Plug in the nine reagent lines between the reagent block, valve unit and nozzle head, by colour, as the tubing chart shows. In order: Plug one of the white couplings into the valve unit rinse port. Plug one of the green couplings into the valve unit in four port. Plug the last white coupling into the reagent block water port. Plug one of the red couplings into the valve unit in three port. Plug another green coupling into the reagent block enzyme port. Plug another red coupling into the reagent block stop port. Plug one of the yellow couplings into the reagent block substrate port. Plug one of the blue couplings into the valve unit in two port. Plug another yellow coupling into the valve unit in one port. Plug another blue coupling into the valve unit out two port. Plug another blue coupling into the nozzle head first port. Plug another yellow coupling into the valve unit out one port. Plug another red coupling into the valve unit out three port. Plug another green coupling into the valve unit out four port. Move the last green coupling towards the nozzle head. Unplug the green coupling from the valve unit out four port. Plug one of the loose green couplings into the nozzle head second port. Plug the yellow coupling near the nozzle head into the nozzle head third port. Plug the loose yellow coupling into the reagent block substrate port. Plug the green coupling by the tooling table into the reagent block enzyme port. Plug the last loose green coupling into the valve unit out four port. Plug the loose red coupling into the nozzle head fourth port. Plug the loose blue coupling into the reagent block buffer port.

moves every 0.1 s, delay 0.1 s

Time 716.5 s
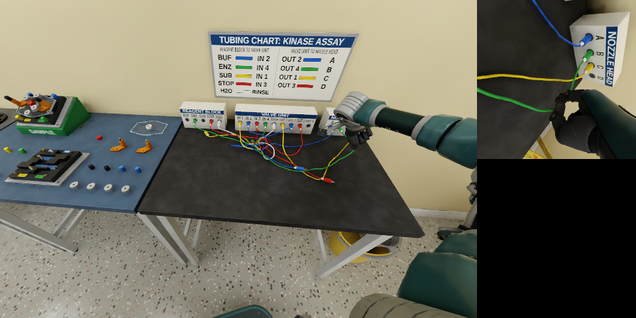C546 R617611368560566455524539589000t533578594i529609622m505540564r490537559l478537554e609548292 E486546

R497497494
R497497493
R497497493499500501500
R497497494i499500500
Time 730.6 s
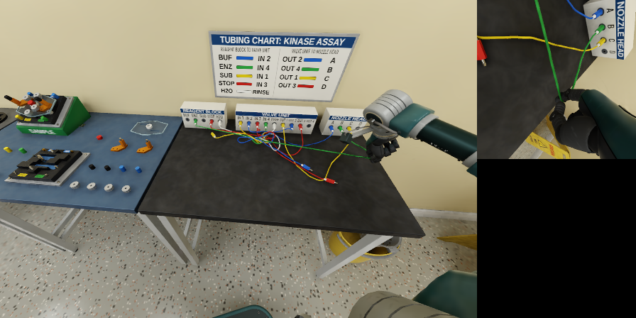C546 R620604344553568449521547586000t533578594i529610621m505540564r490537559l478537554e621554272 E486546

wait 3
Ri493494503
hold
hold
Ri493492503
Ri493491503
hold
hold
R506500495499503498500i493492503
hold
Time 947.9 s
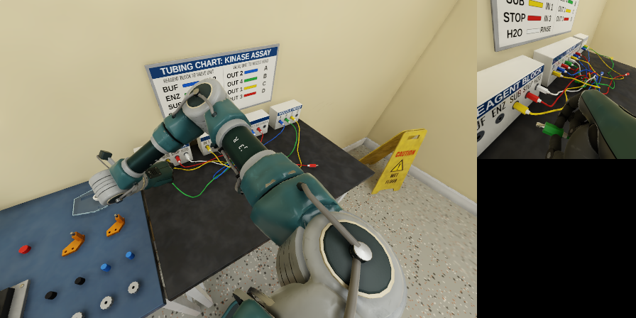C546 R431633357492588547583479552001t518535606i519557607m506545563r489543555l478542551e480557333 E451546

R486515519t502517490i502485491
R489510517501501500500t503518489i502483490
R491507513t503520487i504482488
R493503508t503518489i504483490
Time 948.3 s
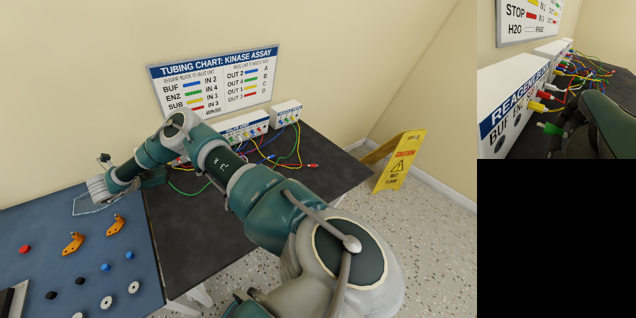C546 R426639364500586551586474543000t517536606i519557607m506545563r489543555l478542551e473564328 E451546

R496501504t502514492i503487493m500500499l500501499
R499499502t502510495i502491495r500501499
Rt502509496i502492496
Rl501500500
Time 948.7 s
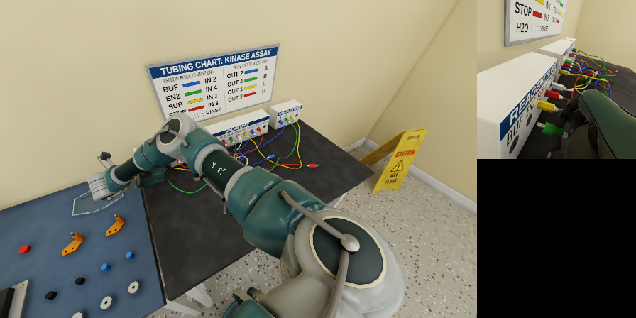C546 R424640367500586551586474544001t518535606i519557607m506545562r489544555l477543550e473565327 E451546

Rm500500501r500500501
hold
hold
hold
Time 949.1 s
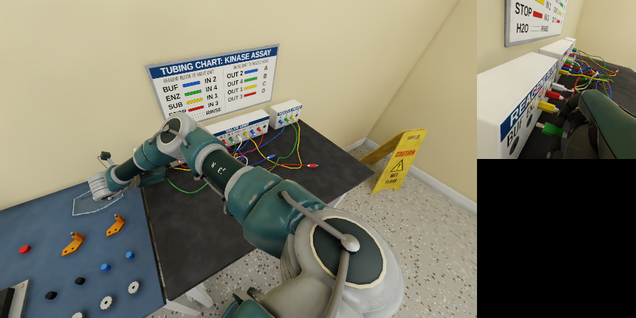C546 R424640367500586552586474544001t518535606i520557607m506545562r490544556l478542550e473565327 E451546

R501499498
hold
hold
hold
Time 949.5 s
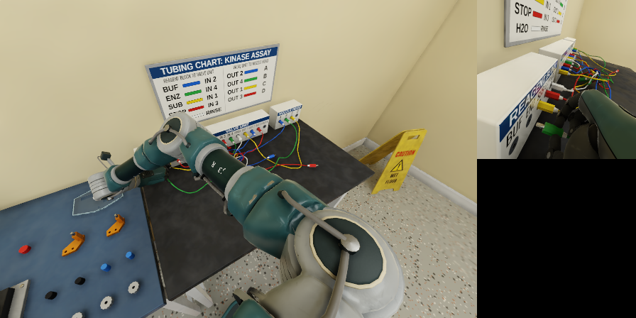C546 R425640366500586552586474544001t518535606i520557607m506545563r490544556l478542550e473564327 E451546

hold
hold
hold
hold
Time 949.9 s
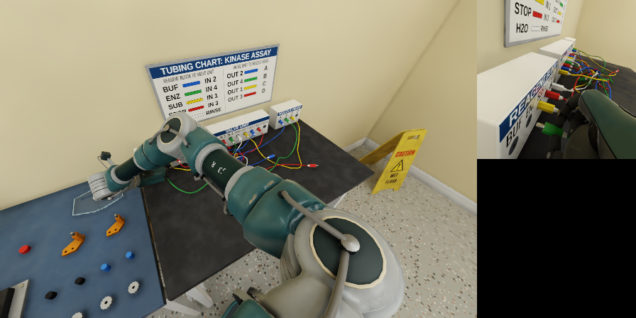C546 R425640366500586552586474544001t518535606i520557607m506545563r490544556l478542550e473564327 E451546

hold
hold
R498498501495505498500
R497498504491509496500
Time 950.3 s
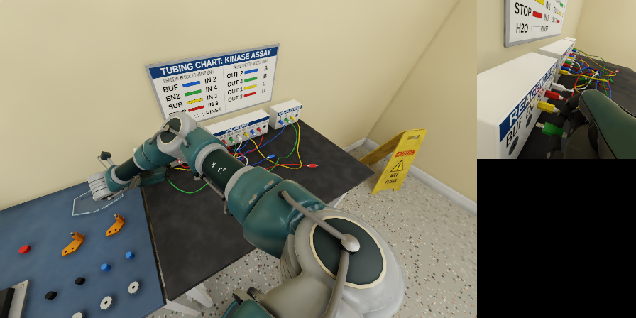C546 R424640367502587549587474542001t518535606i520557607m506545563r490544556l478542550e472565327 E451546

R496498504490510496500
R497498502491508496500t502512493i501490494r500499500l500499501
R498498501t501510495i500491496
R499498501
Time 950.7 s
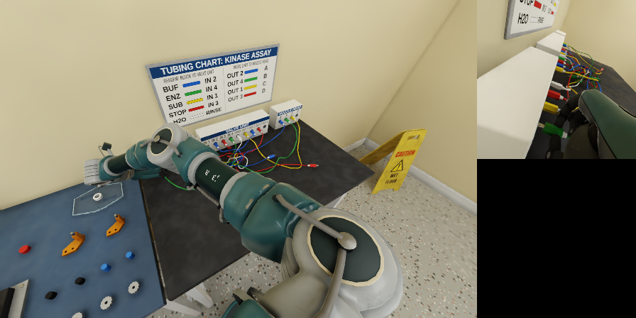C546 R423640368511592537590474535001t518535606i519557607m506545563r490543556l478542551e467568321 E451546

R499497500500500500500
R498496498i502491495
R498497498t502512494i502489494
R499499500t502511494i502490494
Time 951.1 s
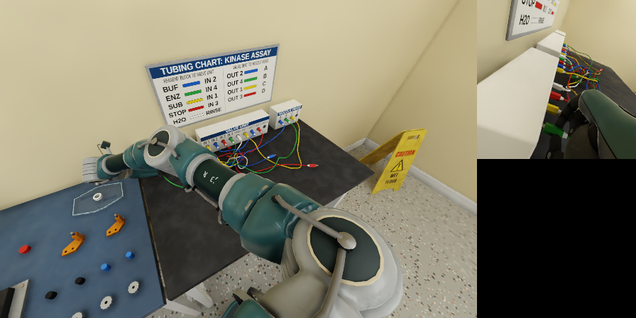C546 R422639368511592537590475536001t518535606i518557608m506545563r490543556l478541551e466568321 E451546

R501500501t502509495i502491495
R501501501
R501501501t502512494i502489494
Rt502514493i502488492
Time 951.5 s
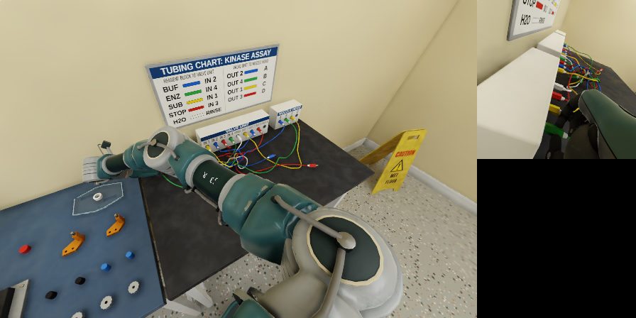C546 R422639369511592537590474535001t517535606i518557607m506545563r490543556l478541551e466569321 E451546

Rt503516491i503486491
Rt503518490i503484490
Rt503519489i501482488
Rt504520488i503482487
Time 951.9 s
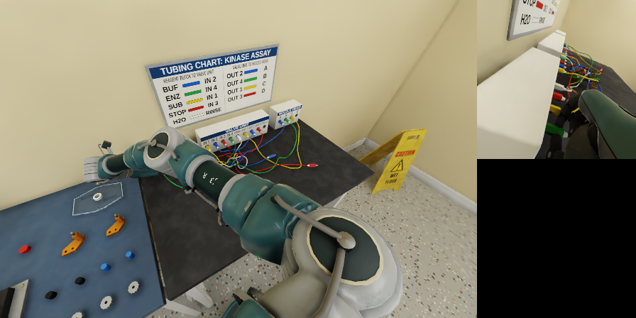C546 R422639369511592537590474535000t517536605i519557607m506545563r490543556l478541551e466569320 E451546

Ri504482488
hold
R500499500
R499499501
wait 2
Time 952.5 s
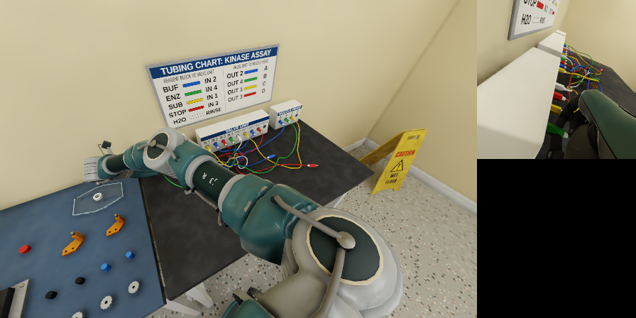C546 R422640370511592537590474535000t517536605i519557607m506545563r490543556l478541551e466570320 E451546

R500498501499501500500
R499498502498502499500
R498497504498503499500
R497498505498504499500
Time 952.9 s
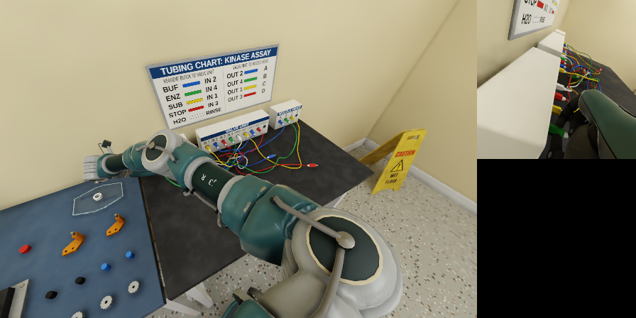C546 R422639370513593535590474534000t517536605i519557607m506545563r490543556l478541551e464571318 E451546

R496498506499504499500
R497498506500503500500
R499497505e488515477
Re494508488
